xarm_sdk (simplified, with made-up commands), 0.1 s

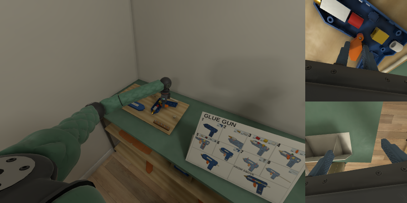R 645 -560 1167, 0 0 -100, 0 -100 0, 110. L 838 181 842, 0 0 -100, 99 15 0, 29. Base. Head 20 40. Camera 143 25 1479, 71 26 -65, 34 -94 -1
right.set_servo_cartesian([644.7, -560.3, 1167.5, -179.9, 0.1, 0.0])
right.set_gripper_position(850)
left.set_servo_cartesian([838.0, 180.8, 842.0, -179.8, 0.0, 98.7])
left.set_gripper_position(221)
base.move(0.0, 0.0, 0.0)
head.move(19.9, 40.1)

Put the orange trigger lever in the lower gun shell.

right.set_servo_cartesian([644.6, -560.5, 1167.4, -180.0, 0.1, 0.0])
left.set_servo_cartesian([837.7, 180.6, 837.6, -179.9, -0.1, 98.7])
left.set_gripper_position(186)
